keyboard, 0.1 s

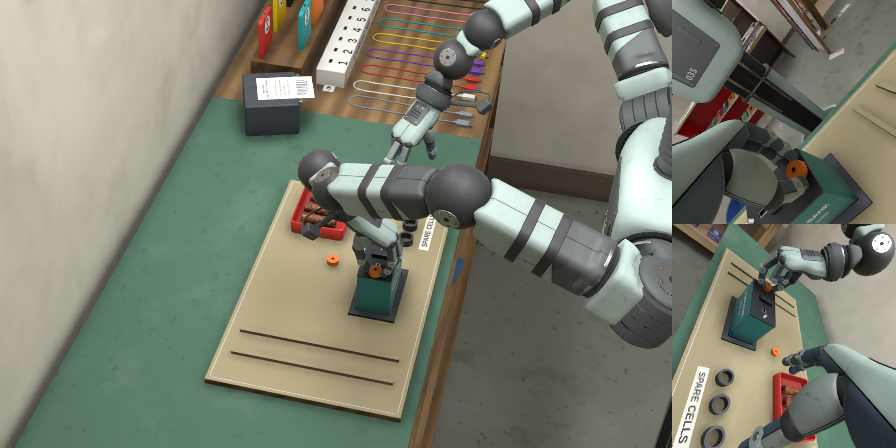R 161 1239 1556, 1 100 -1, -75 0 -67, 81, tips 12 -10 103, 20 89 104, 5 89 105, -8 34 55. L 90 1273 1330, 0 100 1, -98 0 20, 15, tips 13 -26 104, 20 -54 105, 5 -52 105, -8 -36 46. Base. Camera 2236, 1 66 75, 100 -2 0

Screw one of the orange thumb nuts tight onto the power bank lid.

R> a11 f5 s8 q2 x10 thumb 0 3 0 index 0 -3 0 middle 0 -4 0 L> thumb 0 2 0 index 0 -2 0 middle 0 -2 0
